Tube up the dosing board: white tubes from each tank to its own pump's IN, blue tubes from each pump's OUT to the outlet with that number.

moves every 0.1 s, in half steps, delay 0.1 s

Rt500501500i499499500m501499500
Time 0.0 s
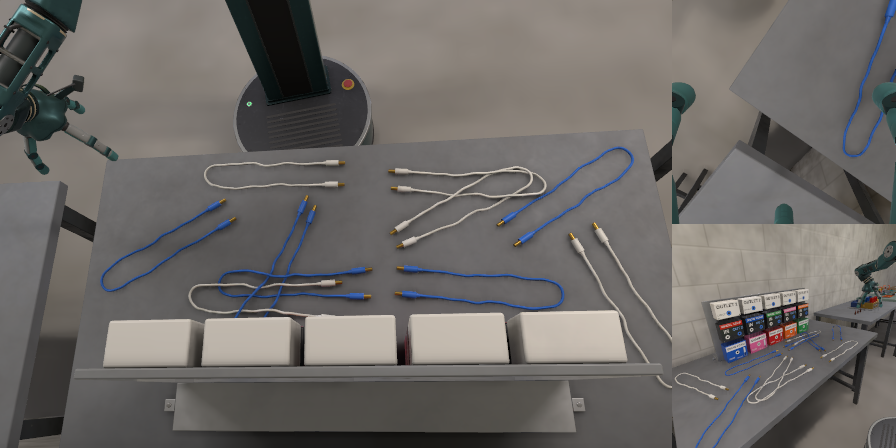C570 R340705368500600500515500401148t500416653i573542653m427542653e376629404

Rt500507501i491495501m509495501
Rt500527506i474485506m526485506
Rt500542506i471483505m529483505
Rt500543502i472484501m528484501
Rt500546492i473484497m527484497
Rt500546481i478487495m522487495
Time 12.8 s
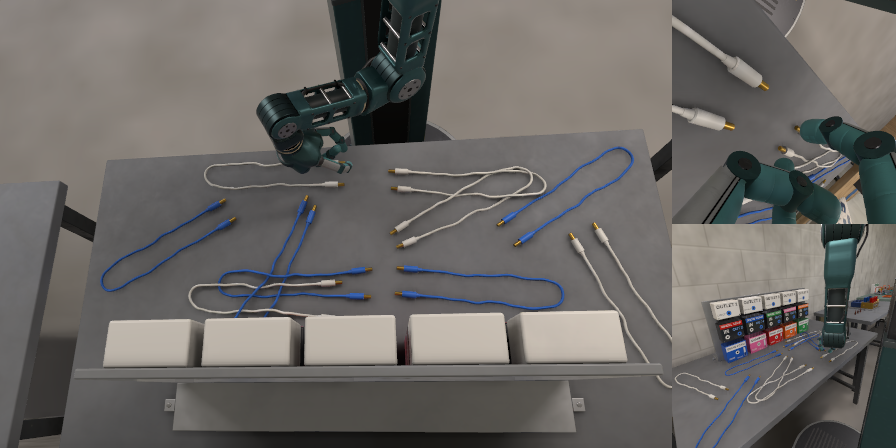C570 R470744372562578513576437516035t500529606i521512653m479512653e504706397

B500500444
B500500453
B500500463
B500500475
R502500500 B500500486
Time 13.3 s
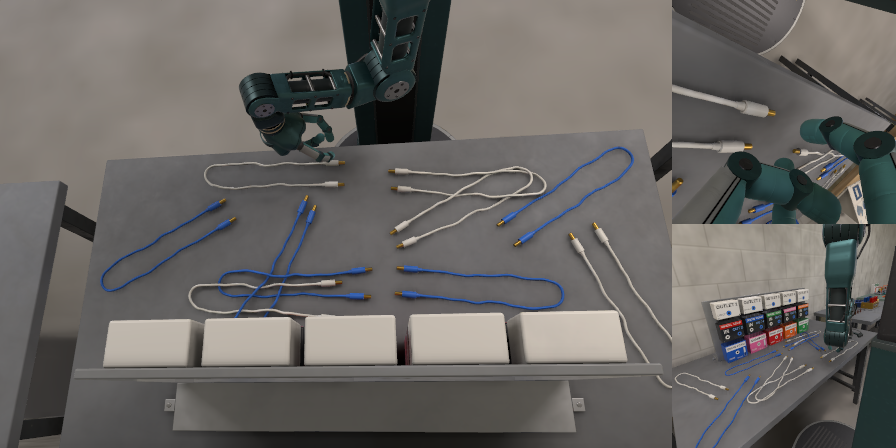C570 R462744379563578502578437503035t500529606i521512653m479512653e500706398

hold
hold
hold
hold
R499524492500504498500
R499550486500506498500
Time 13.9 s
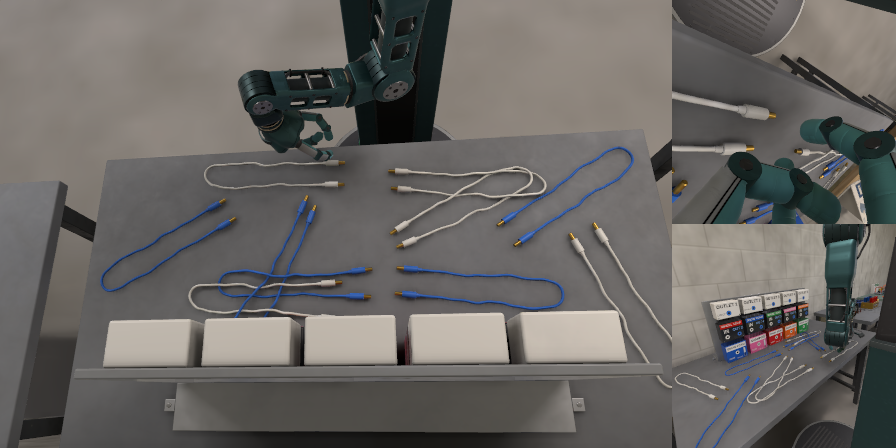C570 R461744379563578501578437501035t500529606i521512653m479512653e499706398

R499562486500506498500
R500560490500504500500
R499548494
R500536500
R500520502
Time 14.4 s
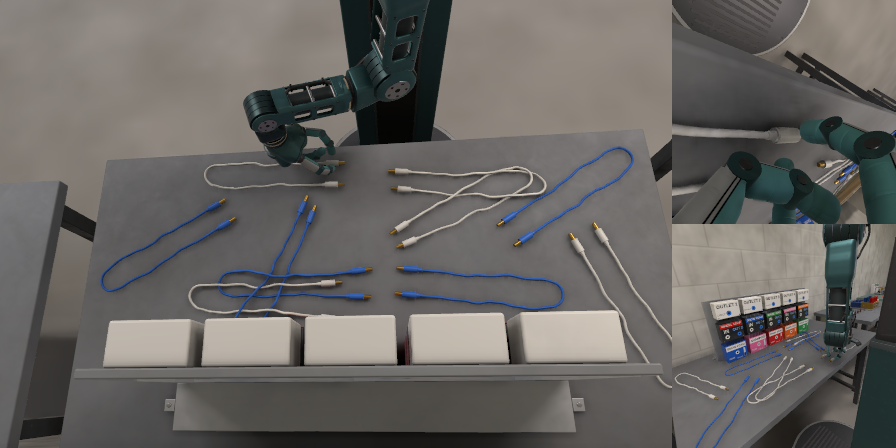C570 R461758376564577499577436498035t500529607i521512653m479512653e500707398

hold
hold
hold
Ri491495500m509495500
Ri482489494m518489494
Ri481489493m519489493
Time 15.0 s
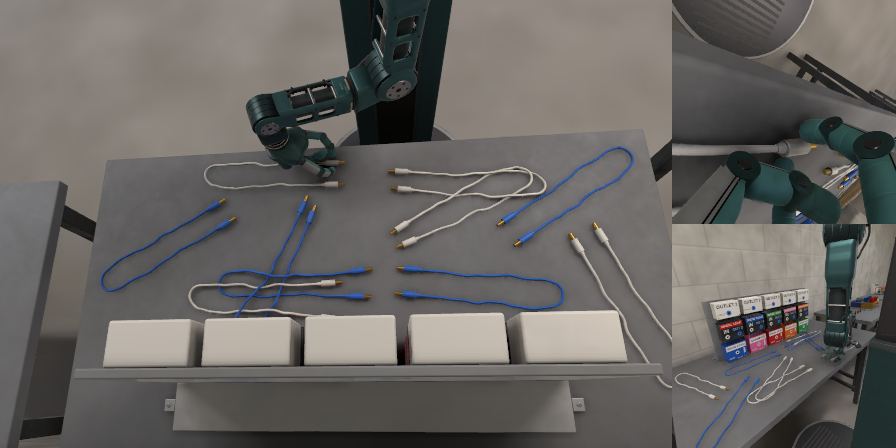C570 R461760377564577499577436498033t500529606i520511653m480511653e500707398

Ri486491494m514492494
Ri491493496m509493496
Ri491493496m509493496
Ri492492496m508493496
Ri492492496m508493496
hold
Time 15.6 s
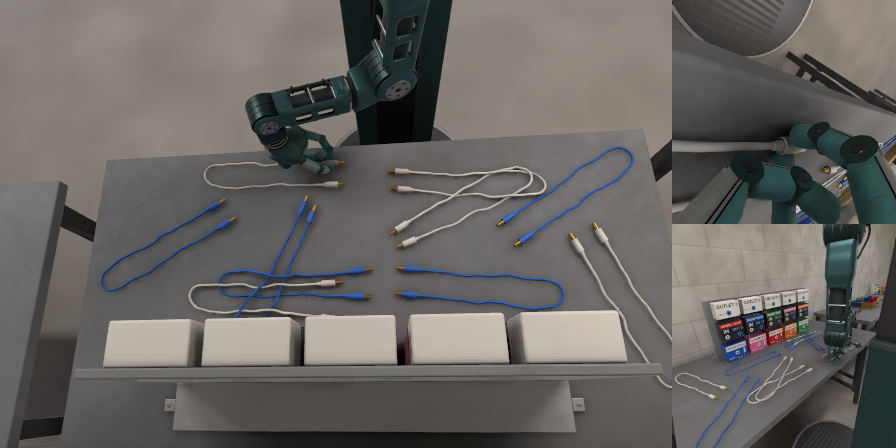C570 R461759377564577499577436498022t500529606i512507653m488507653e500707398

hold
R500490500
R500472500
R500454500
R500446500
R500450500
R500460500
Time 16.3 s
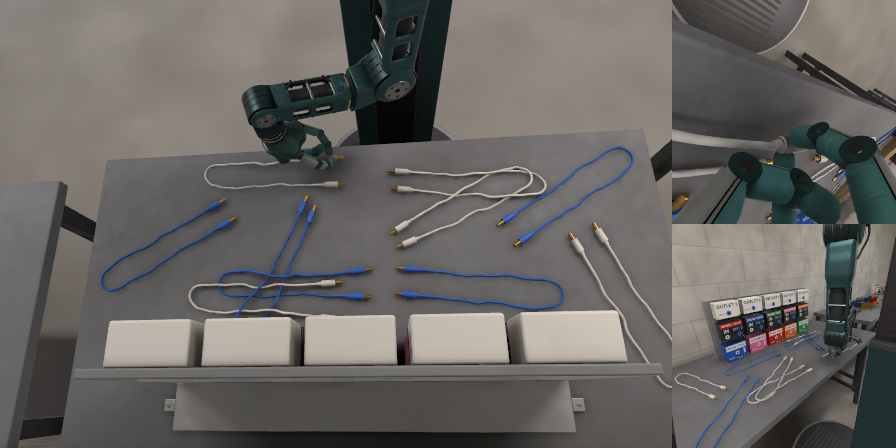C570 R461751377564577499577436498022t500529606i512507653m488507653e500707398

R500478500
hold
R500498500
hold
R497498496500502500500
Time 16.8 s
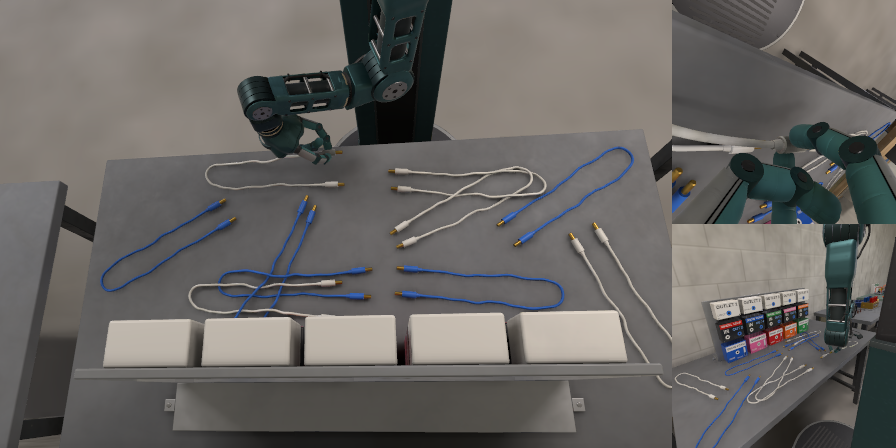C570 R461746377564577499577436498022t500529606i512507653m488507653e499706398

R485490483499514504500
R467480465496526509500
R447470447493538516500
R436464433491548518500
R428462422489558518500
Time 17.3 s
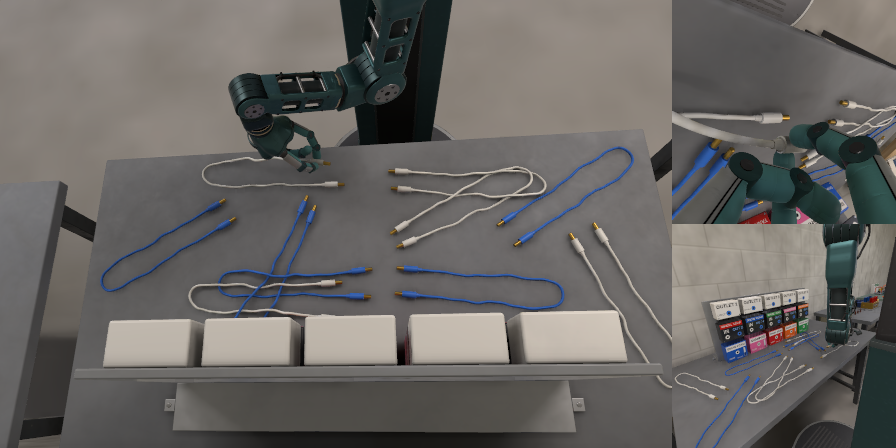C570 R451740366554582480580443481022t500529607i512507653m488507653e493706395

R423464417489562518500
R421470413489564518500
R422476411487564519500
R424482410487562519500
R426486410487560517500
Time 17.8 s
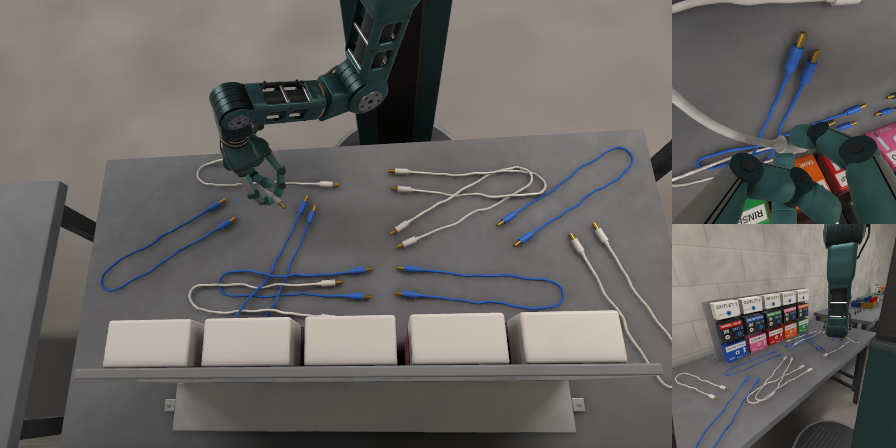C570 R430733343520585451567451444022t500529606i512507653m488507653e484703389

R430492409485558517500
R434498407485556517500
R437504404485552517500
R440508399485548517500
R450514397487542517500
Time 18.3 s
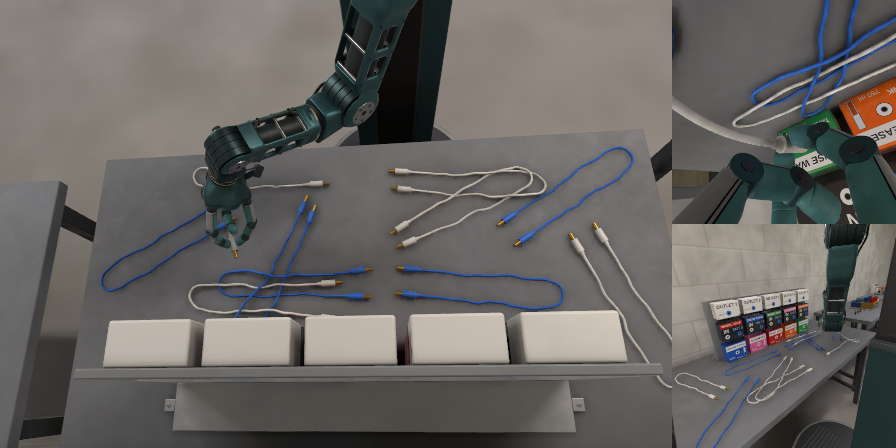C570 R412733318481577440542451424022t500529607i512507653m488507653e479700379

R459520400488536514500
R471524410490526512500
R482524424492518510500
R493522440495510507500
R499520453499506504500
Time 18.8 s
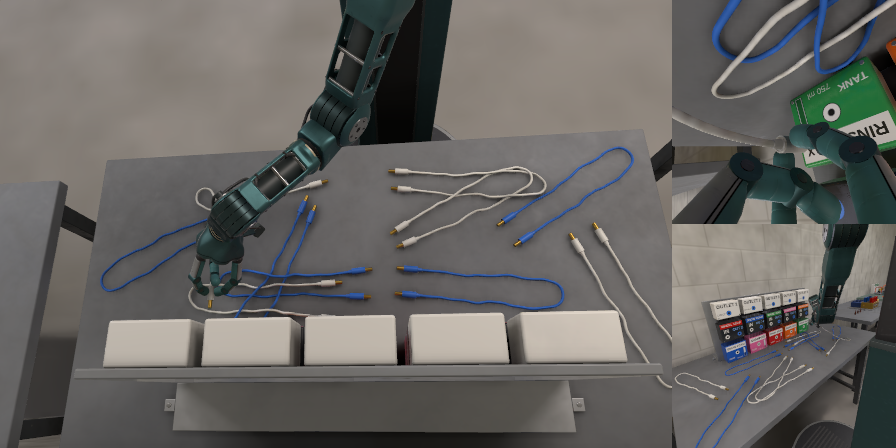C570 R404738296461570440531448420022t500529606i512507653m488507653e476694366

R502518465
R503514473
hold
R501502496
hold
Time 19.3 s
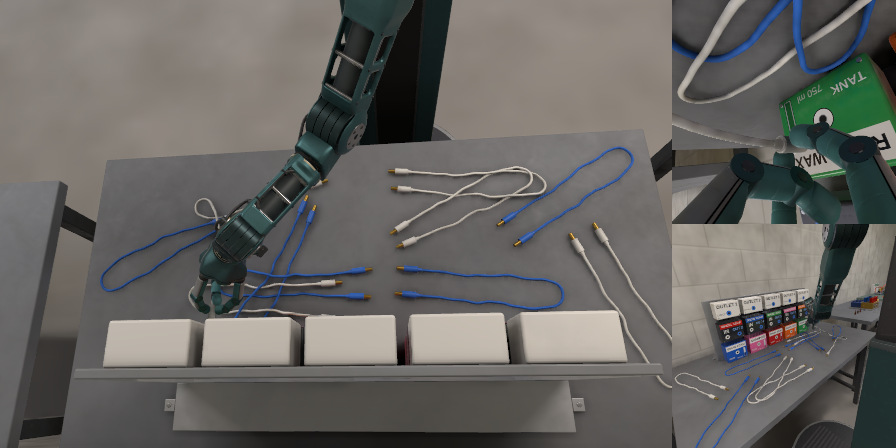C570 R405741290460570441530449420022t500529606i512507653m488507653e475691362

hold
R507520493500498498500
R512538486502496498500
R511536484502496500500
R506520487
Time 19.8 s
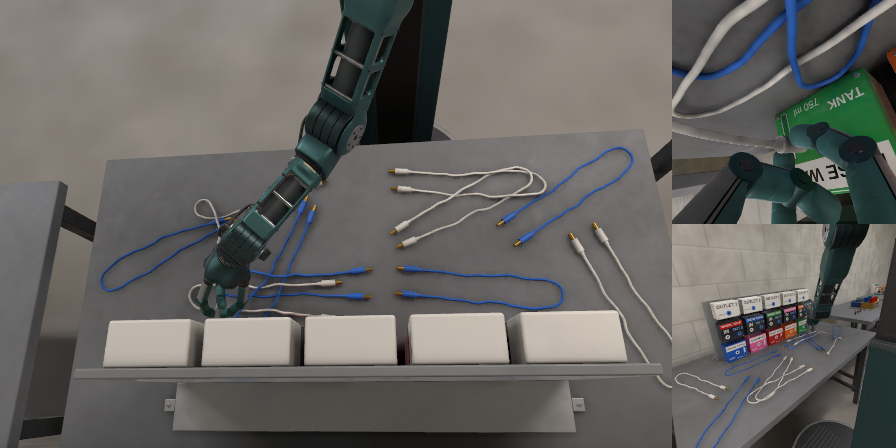C570 R406747288462570440531449420022t500529606i512507653m488507653e475690360

R502510491
R500502492
R500498492
R500498490
R500500490
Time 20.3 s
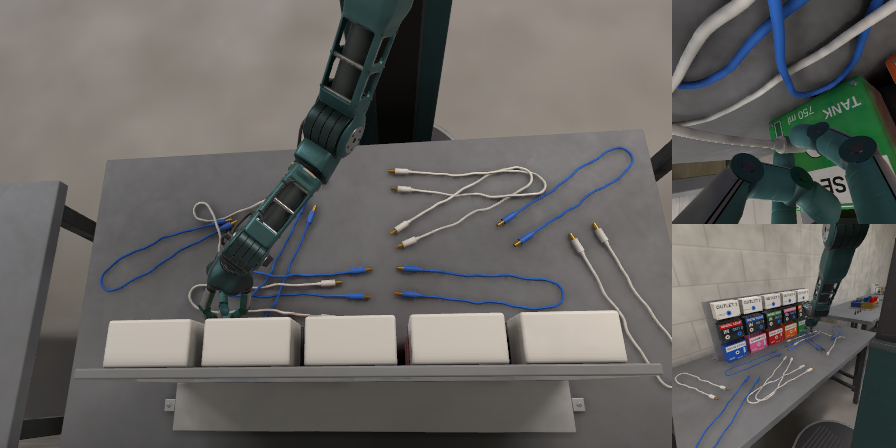C570 R407748285461570440531449420022t500529606i512507653m488507653e474689358

R500500490
R500498490
R500498492
R501500494
hold
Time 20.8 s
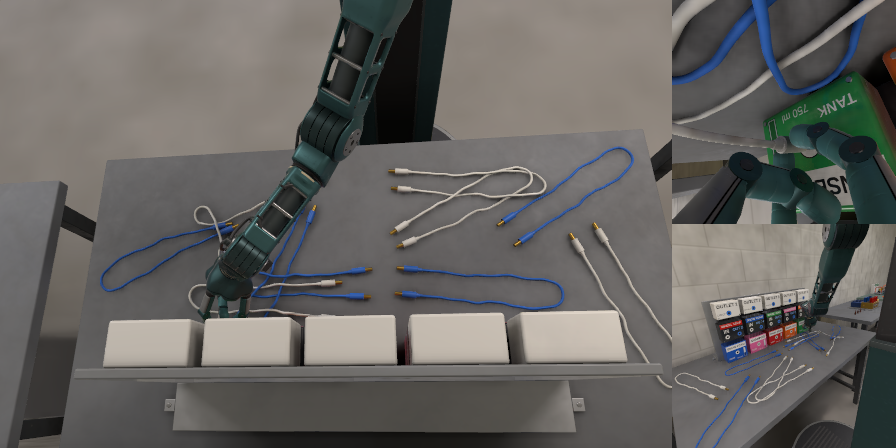C570 R407748283461570440532449420022t500529606i512507653m488507653e473687356

hold
hold
hold
hold
hold
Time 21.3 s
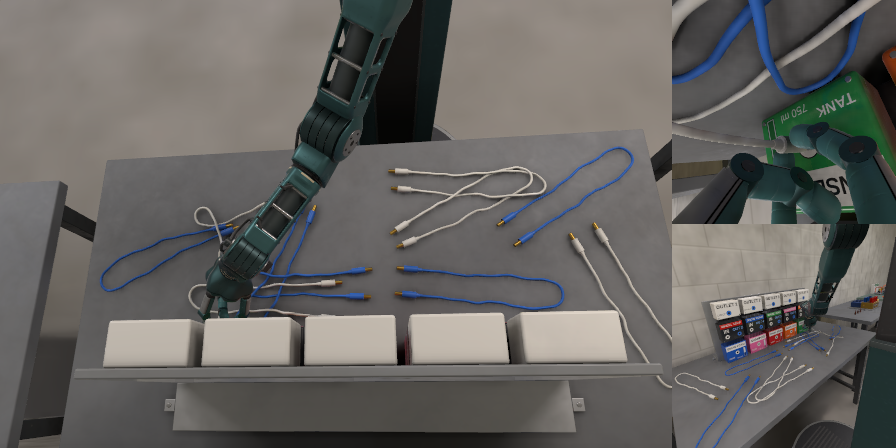C570 R407748283461570440532449420022t500529606i512507653m488507653e473687356

R500500500
R500500490
R500500480
R499500474
R499500472
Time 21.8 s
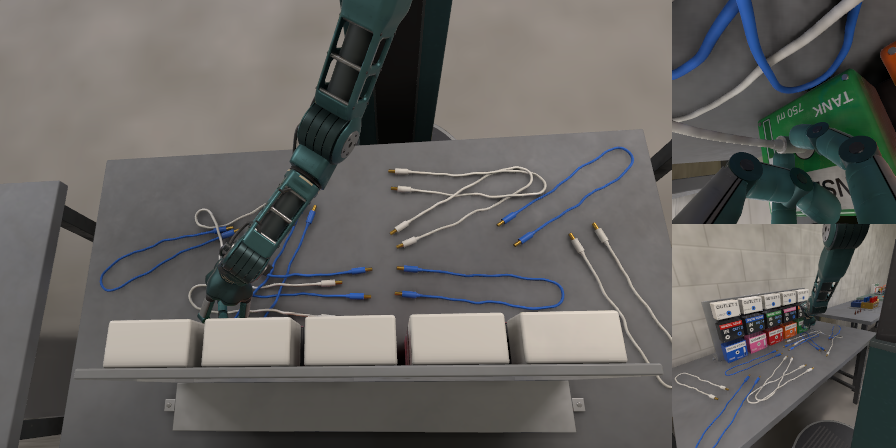C570 R406748281461571441531449420021t500529607i512507653m488507653e472684353

R500500467
R501502463
R501504473
hold
hold
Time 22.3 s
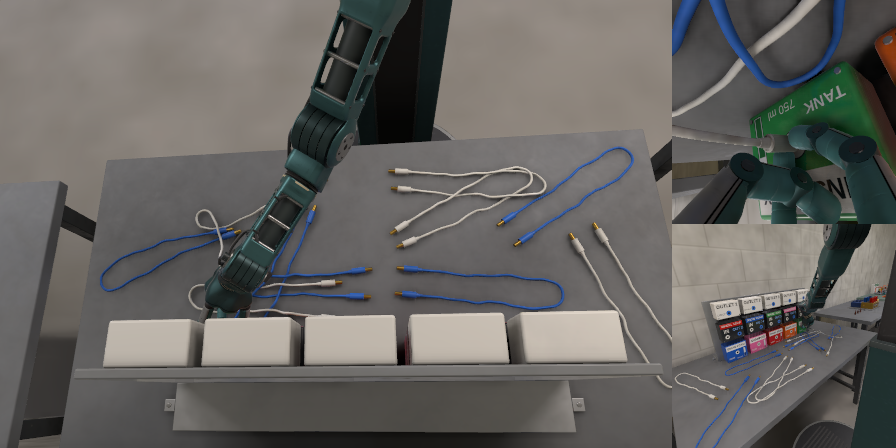C570 R407748278461571441531450419020t500529606i511507652m489506652e470680349

R499504486500498500500
R500504492
R500504498
R500504502
R501504504
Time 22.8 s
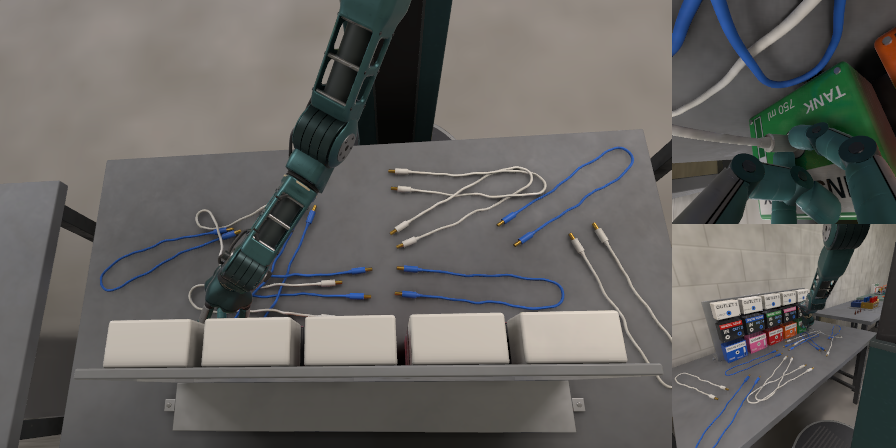C570 R407748278461570440532449420021t500529606i511507652m489507652e471682350

R500506508
hold
hold
R499504504
hold
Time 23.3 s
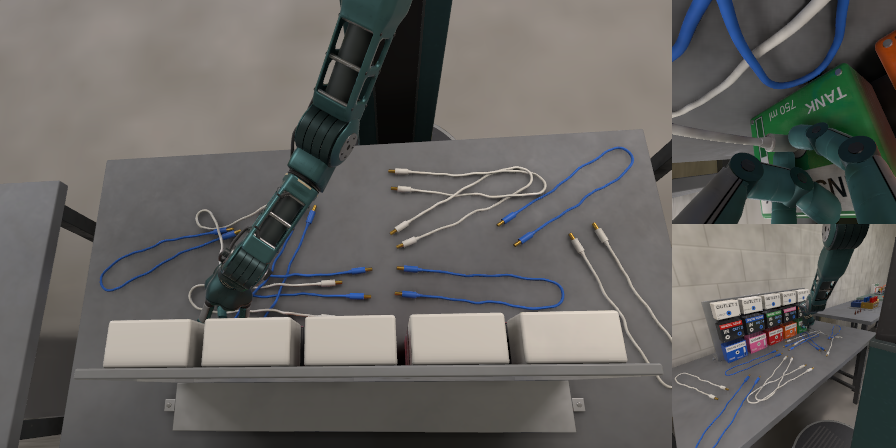C570 R407748279462570440532449420021t500529606i512507653m488507652e471683352

hold
hold
R499504504
R499504506
hold
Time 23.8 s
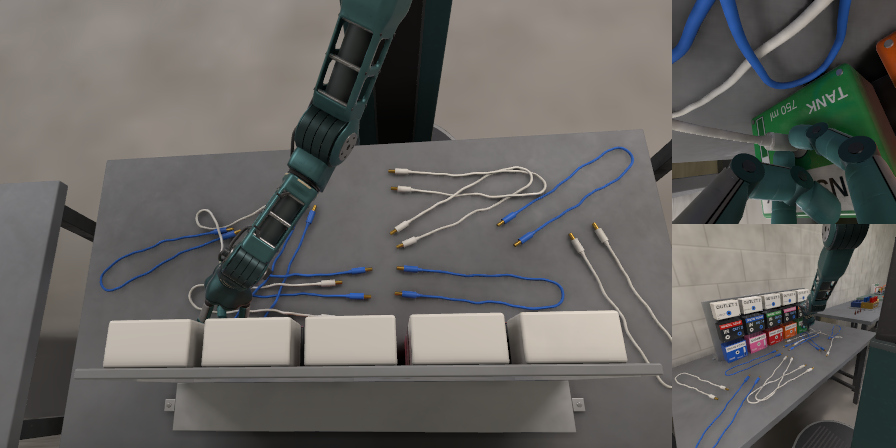C570 R407748279462570440532449420021t500529606i512507653m489507652e472683352

hold
R499504496
R500504488
R500504488
hold
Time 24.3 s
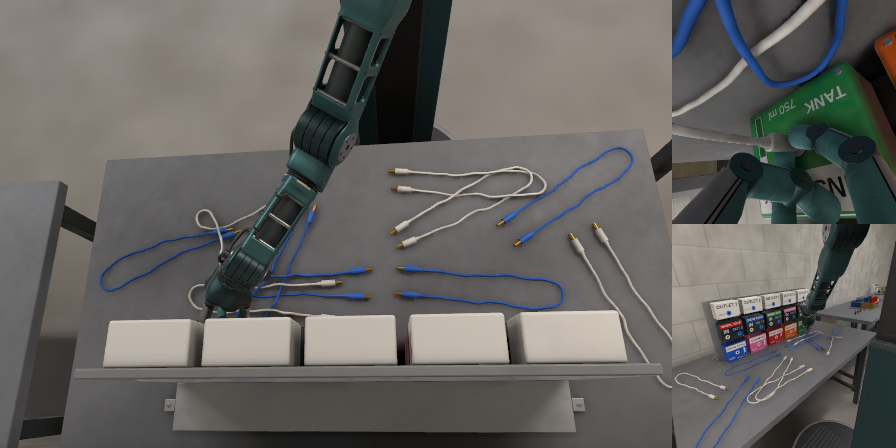C570 R407748278462570440532449420020t500529606i511507653m489506652e471682351

hold
R499506494
hold
hold
Ri508504500m492505500
Ri512507499m488507499
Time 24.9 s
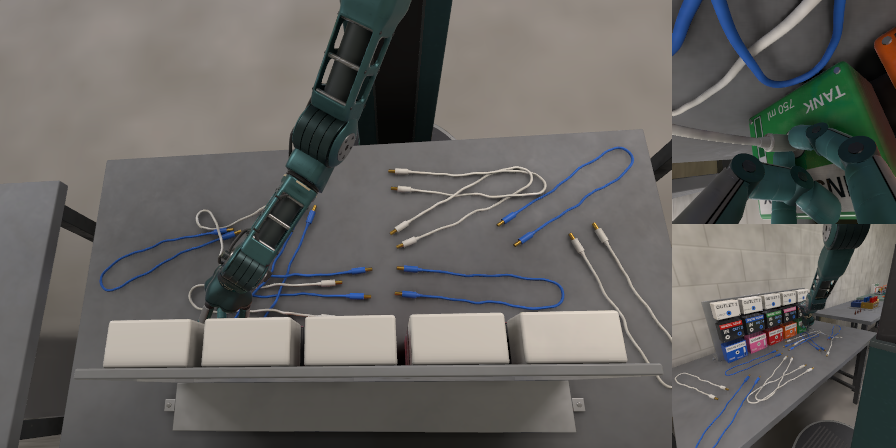C570 R407748278461571441531449420021t500529606i512507652m488507652e471681350

Ri512507498m488507498
R501500494i513508498m486508499
Ri516509502m482510503
Ri514508506m482510507
Ri503502505m492504506
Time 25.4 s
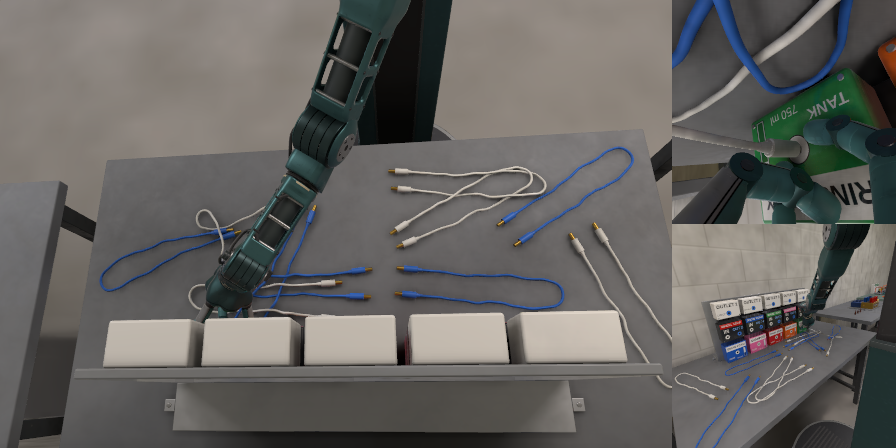C570 R407749279462571441531450419040t500529606i525515650m477513649e471682350

hold
hold
hold
R498500498
R497502515
R495502529i494497500m505497500
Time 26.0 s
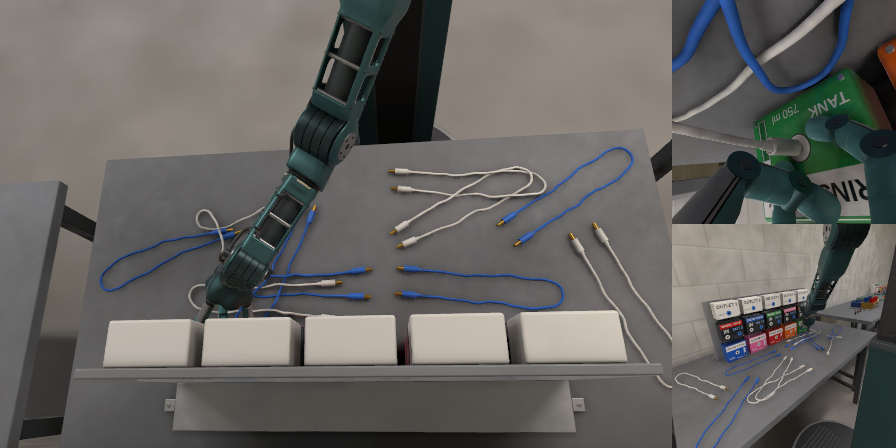C570 R407749280462571440531449420042t500529606i526515653m475514653e472684353

R495504538m509495499
R497502527i495497499m507496499
R498500513m501499499
Rm499501500
hold
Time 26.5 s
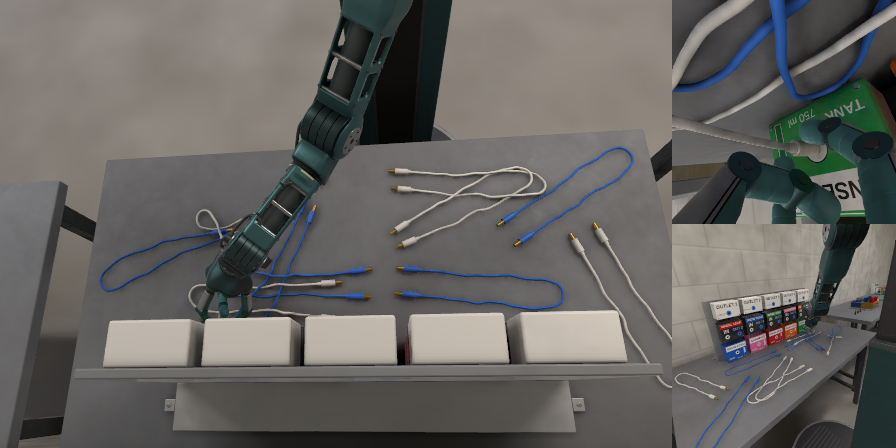C570 R406749285462571440532449420033t500529606i520511653m481511652e473688357

Ri501500500
hold
R502500498498502500500
R502500491494504499500
R504502487492506500500
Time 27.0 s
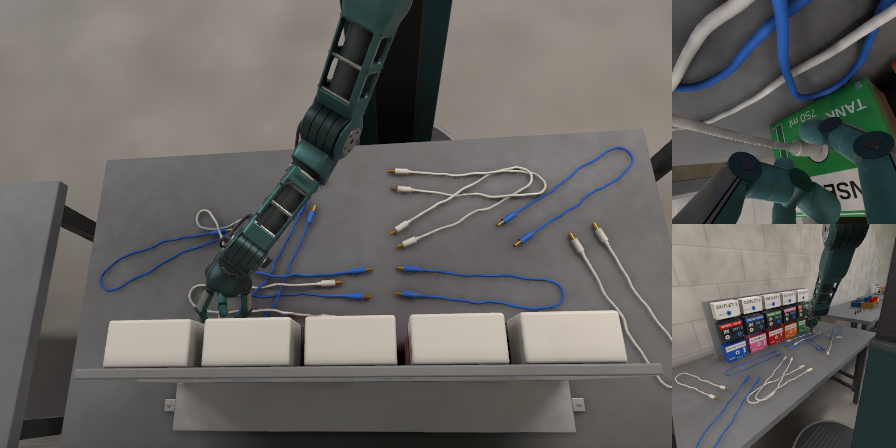C570 R406749285461570440531449420034t500529607i520512653m480512652e473688357

R503502485492506500500
R502502489492506501500
hold
hold
hold
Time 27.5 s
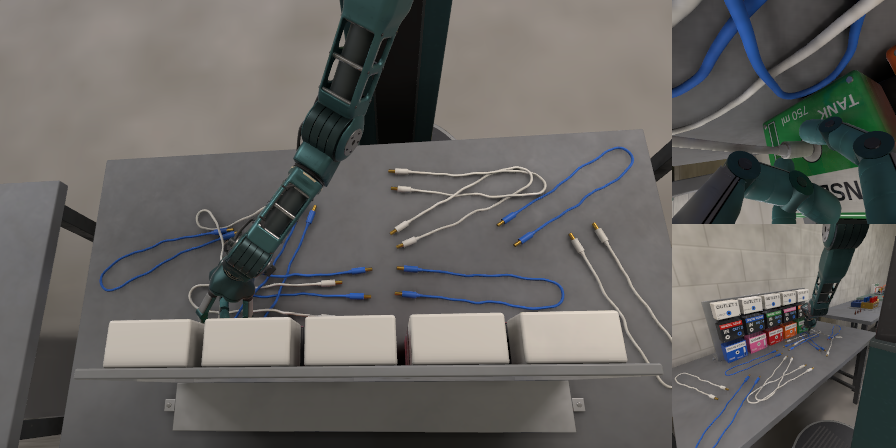C570 R406750283458566438528444422034t500529606i520512653m480512652e474688357

hold
Ri484491497m517490496
Ri482489494m518490494
Ri482490493m517490493
Ri479488488m520488488
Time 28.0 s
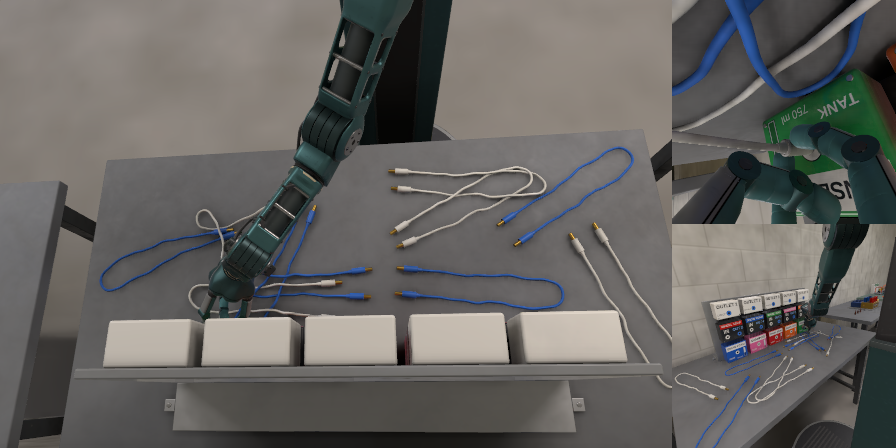C570 R406749282458566438528444422022t500529606i512507652m487507652e474688357

Rm521488488
hold
hold
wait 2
R500498502508496499500
R500494502512494500500
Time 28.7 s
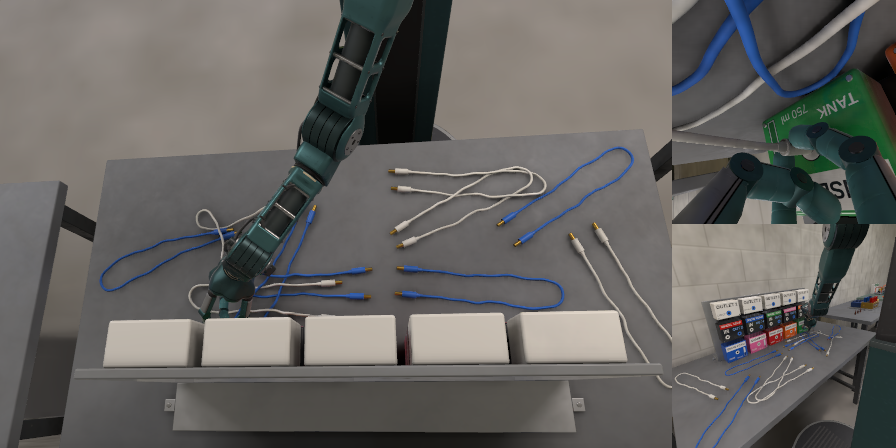C570 R406749283459567438528445421022t500529606i512507653m488507653e473687356

R500494500510496500500
hold
hold
hold
R500500492
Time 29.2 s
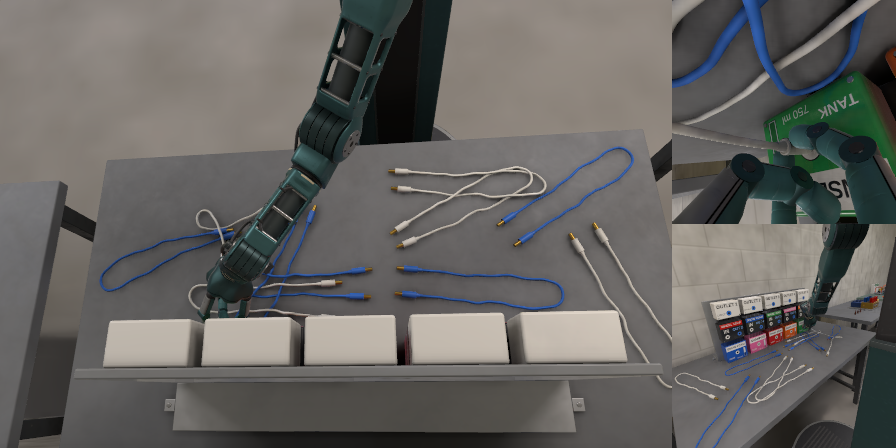C570 R406748283460570441530449419022t500529606i512507653m488507653e473686355

R501500482
R501500475
R501500473
R502500465
R502500459
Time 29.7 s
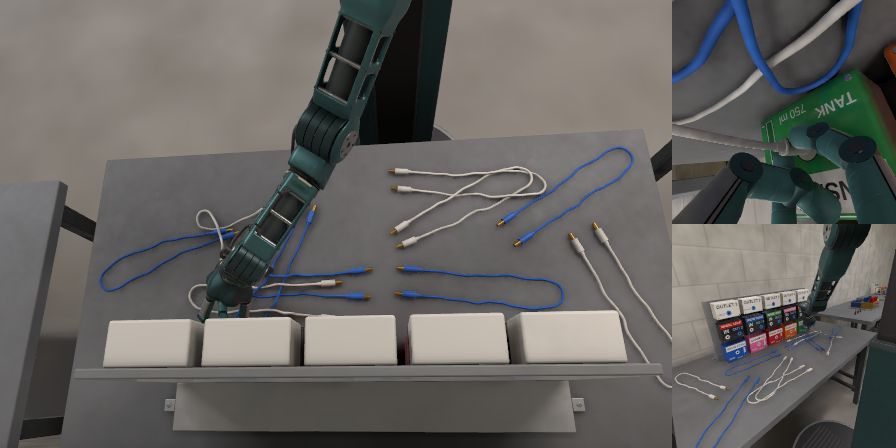C570 R406749281460571442529450418021t500529606i512507652m488507652e471682351

R502500459
R500502469
hold
hold
R501502482
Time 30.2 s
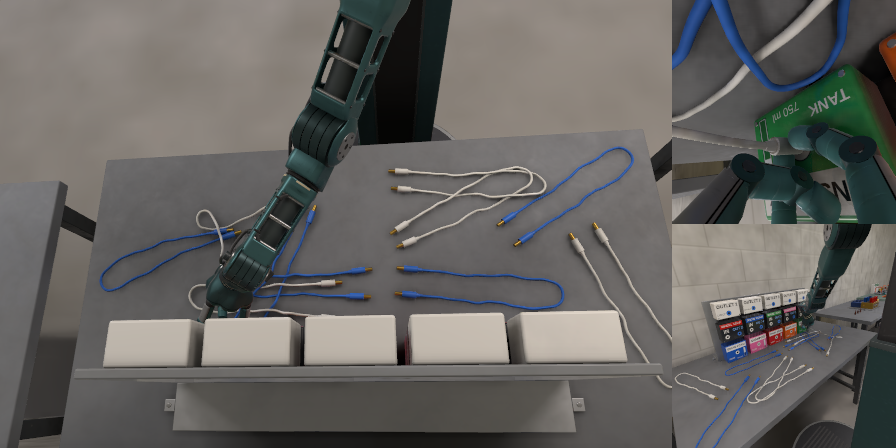C570 R406748279460571442529450419020t500529607i511506652m488507652e471680349

R500502490
R501502496
R502502500
R501502504
R499502506
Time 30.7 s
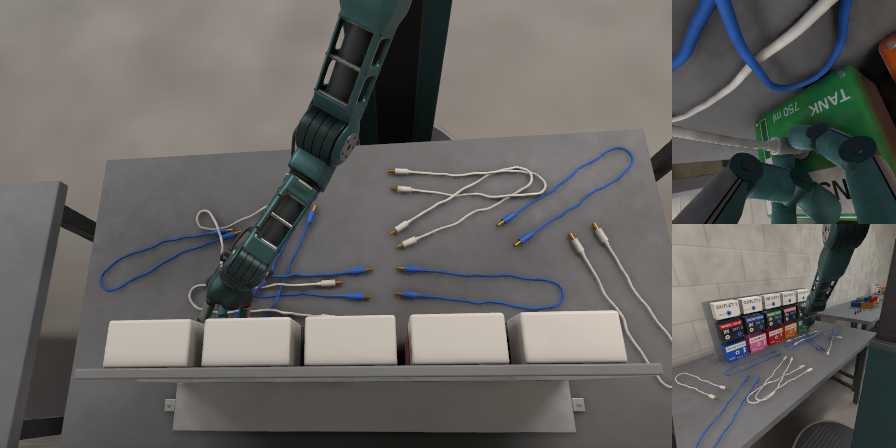C570 R407748280460570441530449419021t500529606i511507652m488507652e472684352

hold
hold
R500502502
hold
hold
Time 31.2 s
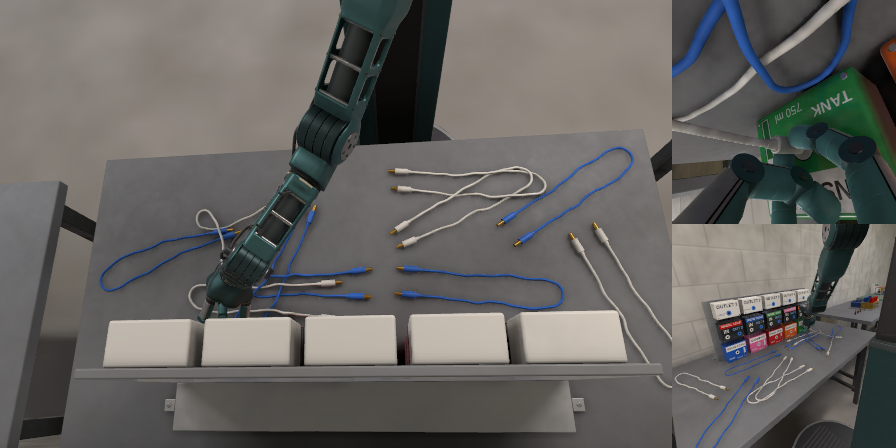C570 R406748280460570441530449419021t500529607i512507653m488507652e472684353

R500502502
R501500504
hold
hold
hold
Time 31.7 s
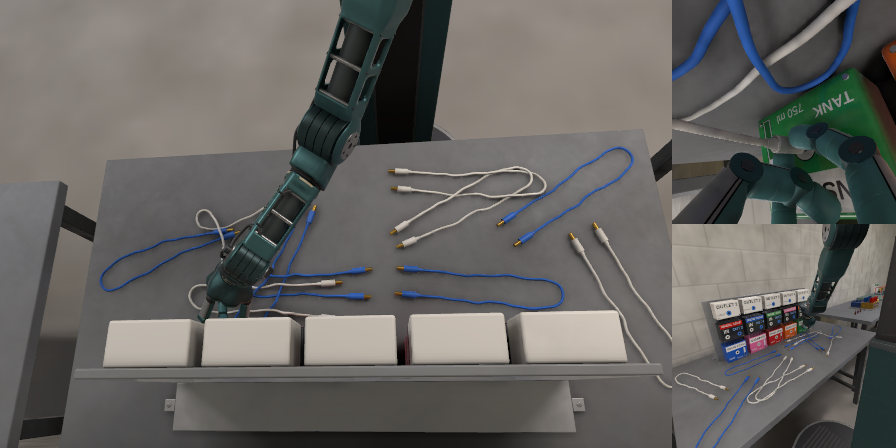C570 R406748281460570441530449419021t500529606i512507653m488507652e472684353

R500500492
R501500484
R501500484
R501500486
hold
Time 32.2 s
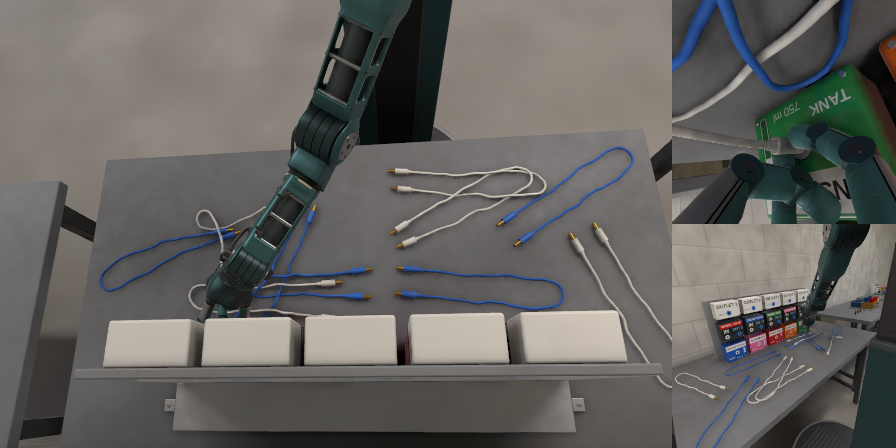C570 R407748279460570441529449419021t500529606i511507652m488507652e472683351

hold
Ri513507500m488507500
Ri512507498m489507498
Ri512507498m488507498
Ri507504500m492504500
Ri503502503m496502503
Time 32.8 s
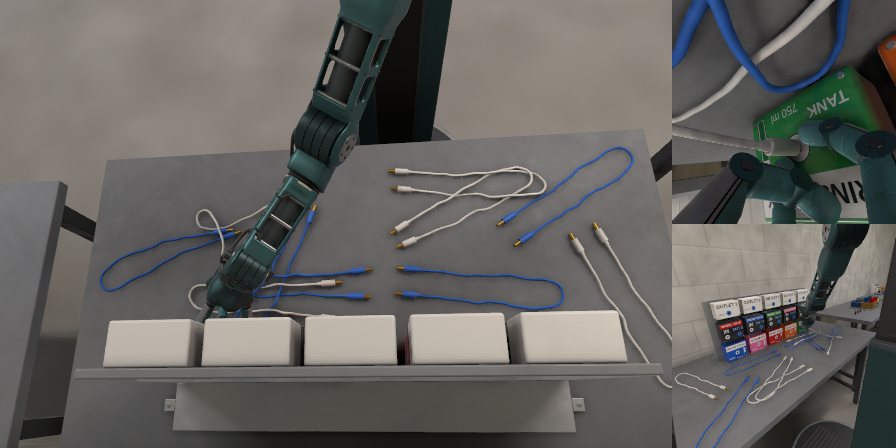C570 R407749279460570441530449419035t500529606i521512650m479512650e472682351

Ri500500505m499500505
Ri494497503m504497503
Ri493496503m506497503
Ri494496501m505497502
Ri497498499m503498500
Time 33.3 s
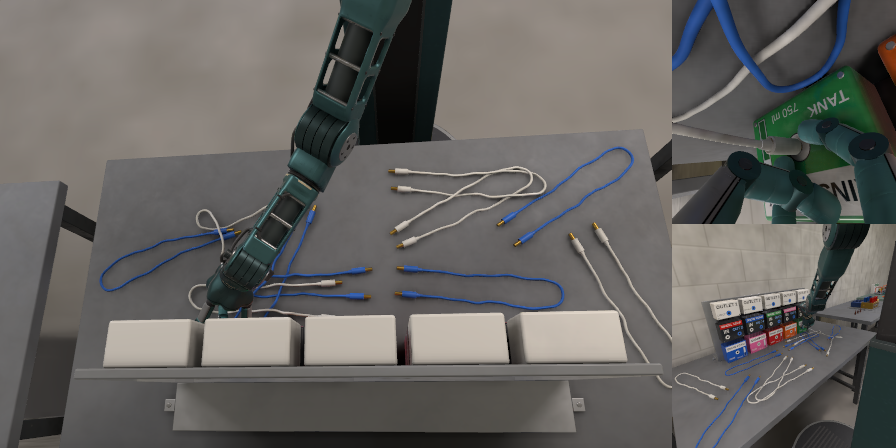C570 R407749279460570441530449419029t500529606i517510655m483510654e472682351

hold
Ri505503498m490506497
Rm488507498
Rm488507497
R498500502498500500500m488507499
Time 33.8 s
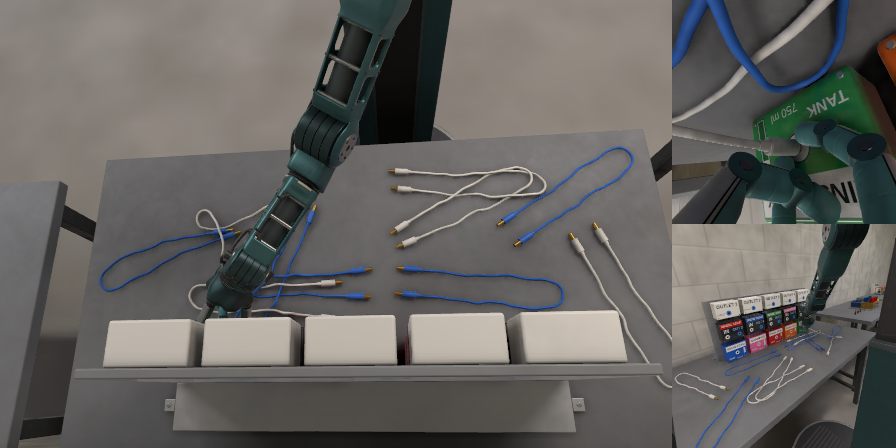C570 R407749279460570441530449419033t500529606i518511652m479512651e472682351

R498502511496502501500m491505501
R499504516494506499500m496503505
R502506522494508499500m506496504
R501502518494506501500
Rm508496499
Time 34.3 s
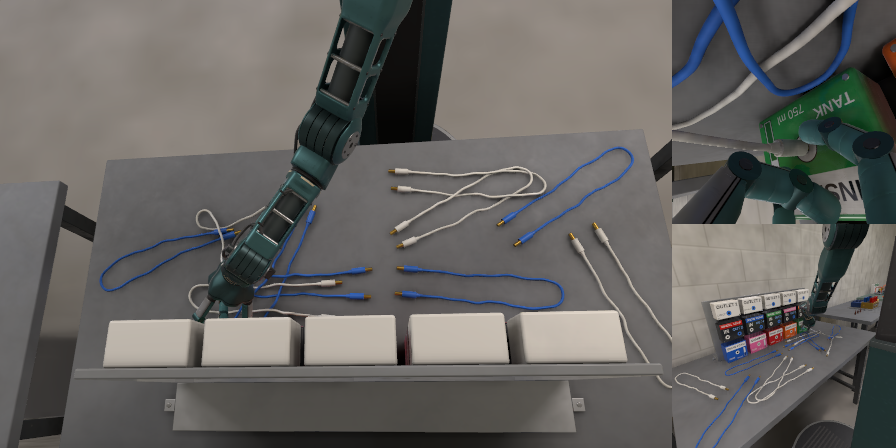C570 R407749281458568440527446420040t500529607i520511653m472516654e473686354

hold
hold
hold
hold
Ri483490495m516491497
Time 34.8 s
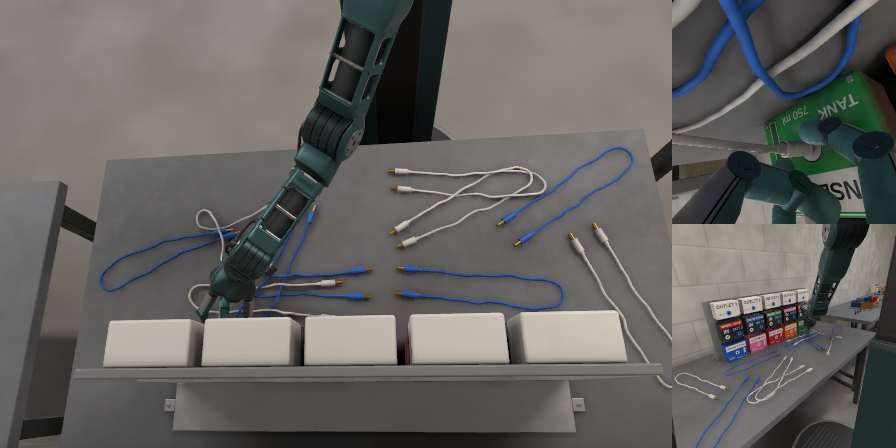C570 R407749283457567439526445421034t500529606i520511653m479512653e474687356

Ri482489494m518489494
Ri483490494m518489493
Ri481489490m521488488
Ri480489489
hold
